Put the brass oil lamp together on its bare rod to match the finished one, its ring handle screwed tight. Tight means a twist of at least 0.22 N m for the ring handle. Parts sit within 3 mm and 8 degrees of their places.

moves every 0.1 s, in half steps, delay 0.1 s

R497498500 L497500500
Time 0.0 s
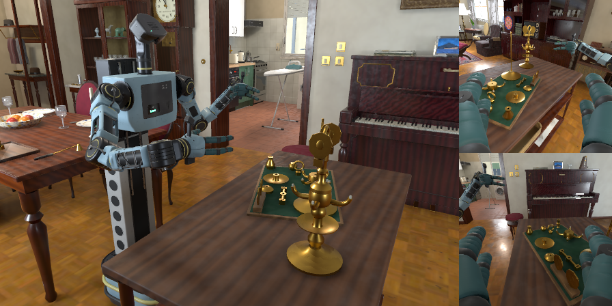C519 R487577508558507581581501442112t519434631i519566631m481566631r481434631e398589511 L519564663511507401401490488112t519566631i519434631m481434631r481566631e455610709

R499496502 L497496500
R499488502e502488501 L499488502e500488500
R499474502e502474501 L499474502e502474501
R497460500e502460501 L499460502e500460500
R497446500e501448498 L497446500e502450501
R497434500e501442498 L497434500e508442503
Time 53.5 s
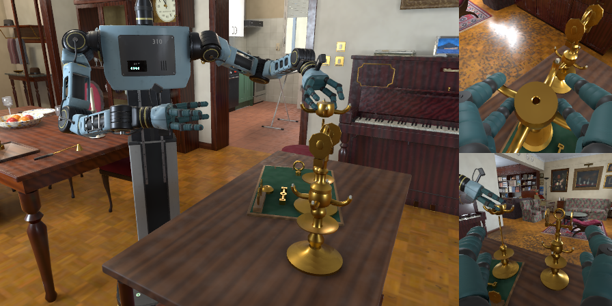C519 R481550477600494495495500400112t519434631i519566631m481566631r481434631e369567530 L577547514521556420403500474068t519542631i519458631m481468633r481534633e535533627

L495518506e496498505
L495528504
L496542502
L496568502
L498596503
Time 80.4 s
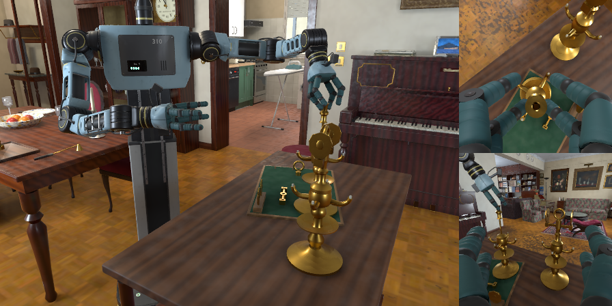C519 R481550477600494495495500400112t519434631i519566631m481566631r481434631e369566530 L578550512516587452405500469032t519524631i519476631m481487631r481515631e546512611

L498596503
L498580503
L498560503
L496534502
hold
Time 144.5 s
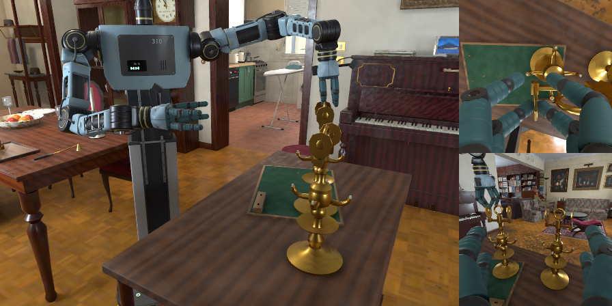C519 R481550477600494495495500400112t519434631i519566631m481566631r481434631e369566530 L583550527514599497480500402024t519520631i519480631m481493629r481508629e545488599

Lt500506500i500494500m500495500r500505500
Lm500484501r500516501
Lm500485502r500515502
Lm500488502
Lm500494501r500508502
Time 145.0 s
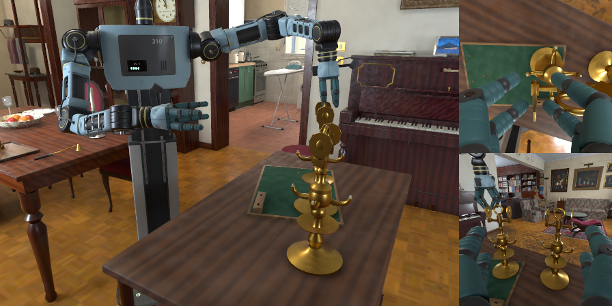C519 R481550477600494495495500400112t519434631i519566631m481566631r481434631e369566530 L583550527514599497480500402035t519525631i519474631m481481630r481518630e545488599

Lr500508502
Lm500498500r500509501
Lr500510501
L496498499r500511502
L496496499r500512502
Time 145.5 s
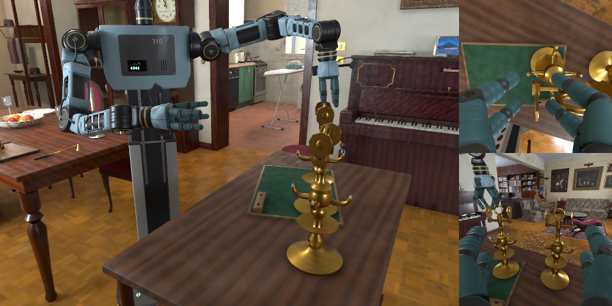C519 R481550477600494495495500400112t519434631i519566631m481566631r481434631e369566530 L583550528513599497480500402036t519526631i519474631m481474631r481521630e545488599

L496490499r500513502
L496470499r500514502
L493446500r500514502
L475420503r500513501
L451404511r500510501
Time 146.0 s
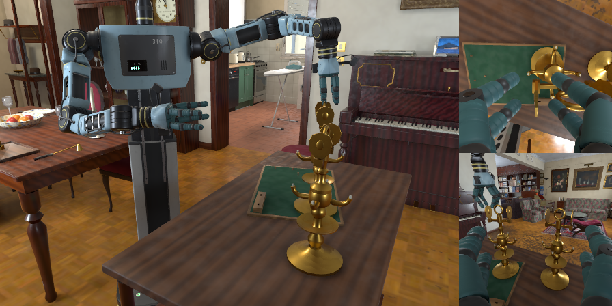C519 R481550477600494495495500400112t519434631i519566631m481566631r481434631e369566530 L583547528513599497480500402036t519526631i519474631m481474631r481527631e545487599

L414414520r500498500
L387436529r500492499
L381462530r500491499
L398478525
L429490516
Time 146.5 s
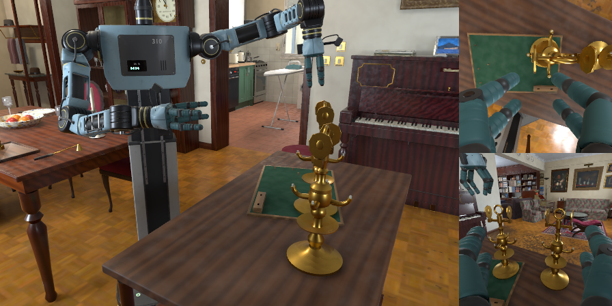C519 R481550477600494495495500400112t519434631i519566631m481566631r481434631e369566530 L568533530514599496480499402036t519526631i519474631m481474631r481529631e544487607

hold
hold
hold
hold
hold
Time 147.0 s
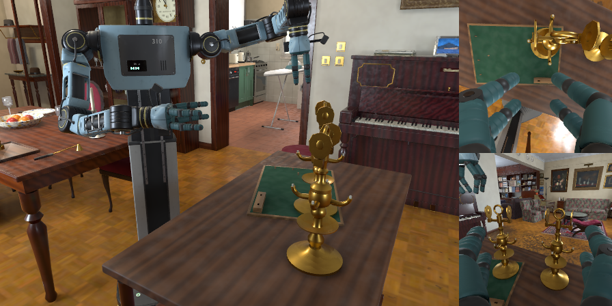C519 R481550477600494495495500400112t519434631i519566631m481566631r481434631e369566530 L560532532514599497480500402036t519526631i519474631m481474631r481527631e544490609

hold
hold
hold
hold
hold
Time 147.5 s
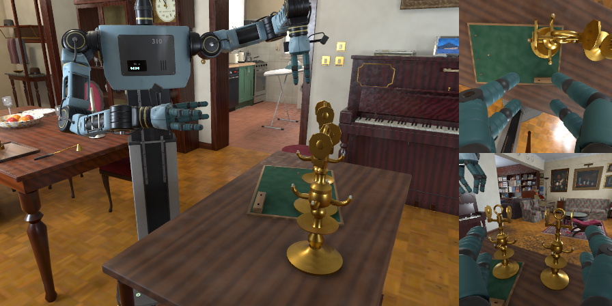C519 R481550477600494495495500400112t519434631i519566631m481566631r481434631e369566530 L560532532514599497480500402036t519526631i519474631m481474631r481527631e544490609

hold
hold
hold
hold
hold
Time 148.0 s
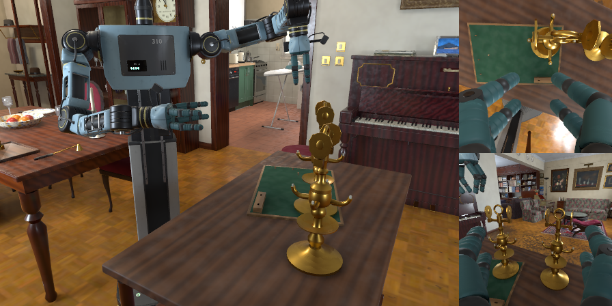C519 R481550477600494495495500400112t519434631i519566631m481566631r481434631e369566530 L560532532514599497480500402036t519526631i519474631m481474631r481527631e544490609

done
